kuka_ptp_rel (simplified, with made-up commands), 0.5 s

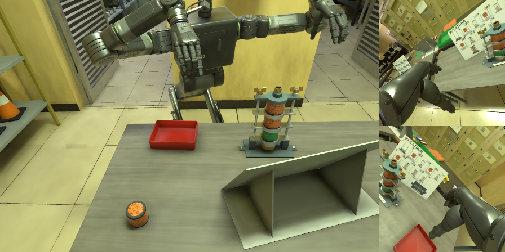R joints 117 52 -66 122 -106 99 -115, 468 -190 322, 18 0 -98, 98 0 18, 87, tips 15 -12 123, 18 106 124, 4 75 119, -12 80 121, -27 91 108. L joints 94 76 -37 123 81 -97 41, 429 341 321, 17 0 -99, -99 0 -17, 96, tips 15 12 123, 21 -106 124, 4 -106 125, -13 -107 122, -28 -104 102. Torso joints 180. Base. Camera 1150 -391 638, -77 19 -61, 29 95 -7

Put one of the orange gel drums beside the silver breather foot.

R: GRIP(71.6)
R: SET_middle({middle_x 1.2, middle_y -8.5, middle_z -24.8})
R: SET_ring({ring_x 1.1, ring_y -11.1, ring_z -38.8})
R: SET_little({little_x 3.3, little_y -26.0, little_z -46.8})
